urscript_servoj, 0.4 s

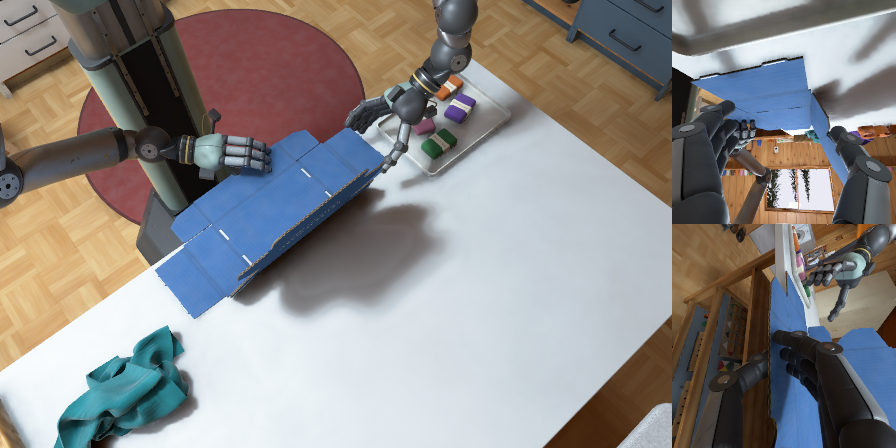R joints 28 28 -123 94 60 -9 49, 333 60 831, 63 73 -26, 37 2 93, 0, tips 0 -15 144, 23 -3 143, 0 2 145, -23 8 147. L joints 73 58 -113 84 -34 40 -75, 487 232 891, -12 -74 -66, 96 -25 11, 110, tips 0 65 145, 23 -63 147, 0 -63 146, -23 -63 146. Torso joints 855. Base. Camera 1003 -242 1841, -39 28 -88, 64 77 -4
servoj([0.4816, 0.4861, -2.1430, 1.6482, 1.0431, -0.1536, 0.8544]) # right
rq_move(255) # right
set_thumb([0.000, -0.015, 0.144]) # right
set_index([0.023, -0.003, 0.143]) # right
set_middle([0.000, 0.002, 0.145]) # right
set_ring([-0.023, 0.008, 0.147]) # right
servoj([1.2726, 1.0057, -1.9641, 1.4672, -0.5900, 0.7067, -1.3132]) # left
rq_move(33) # left
set_thumb([0.000, 0.065, 0.145]) # left
set_index([0.023, -0.063, 0.147]) # left
set_middle([0.000, -0.063, 0.146]) # left
set_ring([-0.023, -0.063, 0.146]) # left
set_torso([0.855])
set_base([0.000, 0.000, 0.0000])

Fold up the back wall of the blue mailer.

servoj([0.4076, 0.4675, -2.1653, 1.6541, 1.1217, -0.1532, 0.7884]) # right
set_thumb([0.000, -0.002, 0.138]) # right
set_index([0.023, -0.004, 0.143]) # right
set_middle([0.000, -0.005, 0.141]) # right
set_ring([-0.023, -0.007, 0.141]) # right
servoj([1.2346, 1.1759, -1.8758, 1.7600, -0.5735, 0.4176, -1.0067]) # left
rq_move(25) # left
set_thumb([0.000, 0.066, 0.145]) # left
set_index([0.023, -0.064, 0.146]) # left
set_middle([0.000, -0.065, 0.146]) # left
set_ring([-0.023, -0.065, 0.146]) # left
set_base([0.000, 0.000, 0.0003])
